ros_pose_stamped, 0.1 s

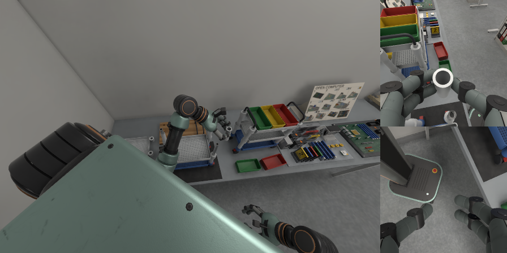R 231 -169 215, -1 42 -91, 94 32 14, 30, tips 0 -24 145, 12 23 146, -12 23 147. L 451 65 413, 38 -67 -64, -88 -47 -4, 15, tips 0 17 144, 12 -15 146, -12 -16 146. Base. Head 33 55. Camera 112 38 878, 48 31 -82, 55 -84 0
right_pose: {position: {x: 0.2309, y: -0.1695, z: 0.2154}, orientation: {x: -0.558, y: -0.802, z: -0.173, w: 0.126}}
right_gripper: {position: 0.0296}
right_thumb: {thumb_x: 0.0000, thumb_y: -0.0238, thumb_z: 0.1451}
right_index: {index_x: 0.0115, index_y: 0.0230, index_z: 0.1464}
right_middle: {middle_x: -0.0115, middle_y: 0.0227, middle_z: 0.1468}
left_pose: {position: {x: 0.4515, y: 0.0653, z: 0.4125}, orientation: {x: 0.770, y: -0.474, z: 0.374, w: 0.204}}
left_gripper: {position: 0.0155}
left_thumb: {thumb_x: 0.0000, thumb_y: 0.0167, thumb_z: 0.1444}
left_index: {index_x: 0.0115, index_y: -0.0155, index_z: 0.1460}
left_middle: {middle_x: -0.0115, middle_y: -0.0163, middle_z: 0.1460}
base: {forward: 0.0000, left: 0.0000, turn_left: 0.000}
head: {pan: 0.577, tilt: 0.960}

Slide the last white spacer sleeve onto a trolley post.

right_pose: {position: {x: 0.2310, y: -0.1693, z: 0.2154}, orientation: {x: -0.558, y: -0.802, z: -0.173, w: 0.125}}
right_gripper: {position: 0.0297}
right_thumb: {thumb_x: 0.0000, thumb_y: -0.0239, thumb_z: 0.1451}
right_index: {index_x: 0.0115, index_y: 0.0237, index_z: 0.1462}
right_middle: {middle_x: -0.0115, middle_y: 0.0229, middle_z: 0.1460}
left_pose: {position: {x: 0.4309, y: 0.0615, z: 0.4100}, orientation: {x: 0.766, y: -0.498, z: 0.351, w: 0.208}}
left_gripper: {position: 0.0010}
left_thumb: {thumb_x: 0.0000, thumb_y: -0.0010, thumb_z: 0.1362}
left_index: {index_x: 0.0115, index_y: -0.0009, index_z: 0.1408}
left_middle: {middle_x: -0.0115, middle_y: -0.0007, middle_z: 0.1400}
base: {forward: -0.0001, left: 0.0001, turn_left: 0.000}
